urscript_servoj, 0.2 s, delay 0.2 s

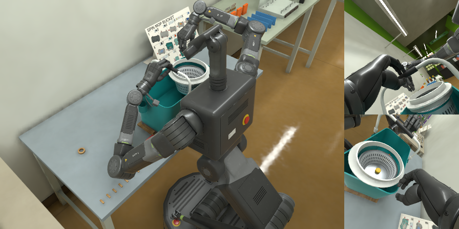R joints 114 70 -90 91 -52 87 119, 452 -330 985, 0 0 -100, 7 100 0, 18, tips 15 30 124, 24 63 125, 7 63 125, -10 40 66, -22 39 60. L joints 44 27 -40 123 123 -27 -57, 358 -74 1045, 1 -97 -26, -1 26 -97, 12, tips 15 -34 124, 23 -61 124, 6 -61 125, -10 -43 56, -22 -41 51. Torso joints 194. Base. Camera -377 753 1848, 46 -53 -71, -76 -65 0
servoj([1.9897, 1.2151, -1.5673, 1.5830, -0.9030, 1.5227, 2.0811]) # right
rq_move(208) # right
set_thumb([0.015, 0.030, 0.124]) # right
set_index([0.024, 0.063, 0.125]) # right
set_middle([0.007, 0.063, 0.125]) # right
set_ring([-0.010, 0.040, 0.066]) # right
set_little([-0.022, 0.039, 0.060]) # right
servoj([0.7635, 0.4785, -0.7002, 2.1526, 2.1431, -0.4641, -0.9862]) # left
rq_move(224) # left
set_thumb([0.015, -0.034, 0.124]) # left
set_index([0.023, -0.061, 0.124]) # left
set_middle([0.006, -0.061, 0.125]) # left
set_ring([-0.010, -0.043, 0.056]) # left
set_little([-0.022, -0.041, 0.051]) # left
set_torso([0.194])
set_base([0.000, 0.000, 0.0000])

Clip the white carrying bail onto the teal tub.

rq_move(207) # right
set_little([-0.021, 0.039, 0.060]) # right
servoj([0.7527, 0.4739, -0.6983, 2.1506, 2.1429, -0.4694, -0.9958]) # left
rq_move(255) # left
set_thumb([0.017, -0.053, 0.117]) # left
set_index([0.022, -0.051, 0.121]) # left
set_middle([0.006, -0.050, 0.120]) # left
set_ring([-0.010, -0.044, 0.056]) # left
set_little([-0.021, -0.041, 0.052]) # left
set_base([0.000, 0.000, 0.0001])
